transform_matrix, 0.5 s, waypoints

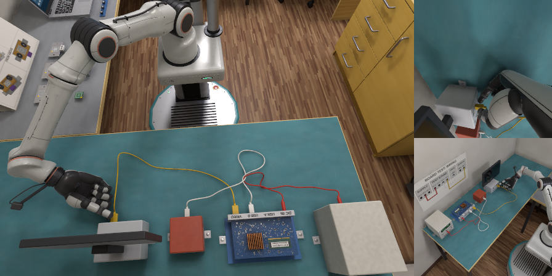R 752 -254 53, 57 82 -6, -12 1 -99, 1, tips 16 53 174, 28 86 179, 10 64 89, -14 61 79, -31 60 72. Base. Camera 885 90 841, -44 -1 -90, 7 100 -4
matrix: 0.813 -0.123 0.570 0.752 -0.573 0.013 0.820 -0.254 -0.108 -0.992 -0.060 0.053; gripper: 0.001; thumb: 0.016 0.053 0.174; index: 0.028 0.086 0.179; middle: 0.010 0.064 0.089; ring: -0.014 0.061 0.079; little: -0.031 0.060 0.072
base: 0.000 0.000 0.000

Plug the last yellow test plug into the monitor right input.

matrix: 0.812 -0.122 0.571 0.727 -0.581 -0.072 0.811 -0.290 -0.058 -0.990 -0.129 0.068; gripper: 0.006; thumb: 0.020 0.047 0.176; index: 0.025 0.087 0.179; middle: 0.009 0.063 0.098; ring: -0.013 0.058 0.087; little: -0.031 0.057 0.079
